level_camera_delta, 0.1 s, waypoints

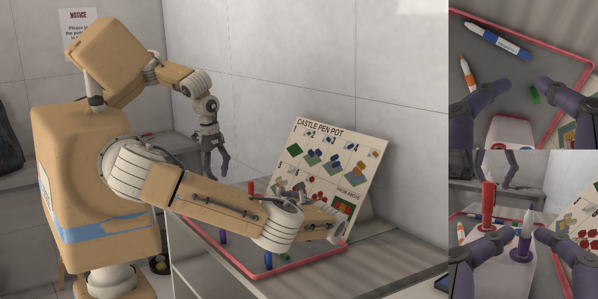R 118 530 1324, -45 -1 89, 89 -11 44, 20, tips 0 -17 146, 0 20 147. L -53 514 1503, 10 99 6, 64 -11 76, 25, tips 0 21 146, 0 -20 146. Base. Camera 1439, -2 27 96, 100 7 0

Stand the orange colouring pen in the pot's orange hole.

R496454497500500500505t500496500i500501500 L482524434497497504499t500500500i500500500 B500500500
